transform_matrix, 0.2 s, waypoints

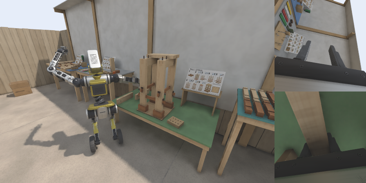R 294 -685 72, 0 0 -100, -87 -50 0, 38. L 575 340 809, 99 -15 6, -5 2 100, 52. Base. Camera -1368 16 870, 87 -32 -38, -36 -93 -1
right matrix: 0.496 -0.868 -0.001 0.294 -0.868 -0.496 -0.001 -0.685 0.000 0.002 -1.000 0.072; gripper: 0.038
left matrix: 0.152 -0.054 0.987 0.575 0.988 0.019 -0.152 0.340 -0.011 0.998 0.056 0.809; gripper: 0.052
base: 0.000 0.000 0.000

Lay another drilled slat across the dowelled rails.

right matrix: 0.495 -0.869 -0.003 0.295 -0.869 -0.495 0.000 -0.685 -0.002 0.003 -1.000 0.078; gripper: 0.028
left matrix: 0.143 -0.054 0.988 0.575 0.990 0.019 -0.143 0.340 -0.011 0.998 0.056 0.808
